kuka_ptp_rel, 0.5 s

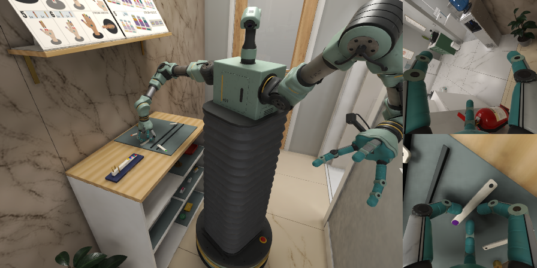R joints 58 82 -96 99 -119 63 -114, 325 -522 12, 0 0 -100, 47 -88 0, 31, tips 0 -23 132, 20 11 132, -20 12 133. L joints 146 36 85 130 35 131 33, 250 523 392, 90 -12 -41, -26 -92 -30, 142, tips 0 82 147, 71 -41 147, -71 -41 147. Torso joints 498. Base. Camera 761 600 732, -53 -68 -51, -78 63 -1

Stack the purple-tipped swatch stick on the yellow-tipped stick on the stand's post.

R: PTP_REL {A1 1.62, A2 1.78, A3 1.14, A4 2.34, A5 -0.55, A6 3.34, A7 -1.07}
R: GRIP(30.3)
